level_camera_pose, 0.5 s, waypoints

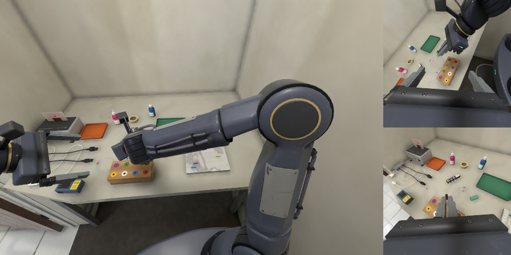R -233 442 364, -50 65 58, 76 0 65, 5. L -315 359 254, 50 68 53, 46 31 -83, 110. Camera 640, 0 70 71, 100 0 0
R442610341450565558576500565005 L421590313550568553546531417110

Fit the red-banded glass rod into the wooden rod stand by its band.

R442612341450565558576500565000
